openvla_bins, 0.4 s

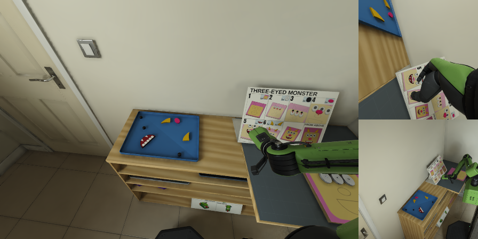R 342 101 584, 52 35 78, -28 -79 54, 19, tips 15 23 124, 15 71 125, 6 43 75, -10 40 66. Base. Head -7 46. Camera 638, 0 -70 -72

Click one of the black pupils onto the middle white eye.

128 128 128 128 128 128 48 128 128 128 128 128 128 128 128 128 128 128 128 128 128 178 128 128
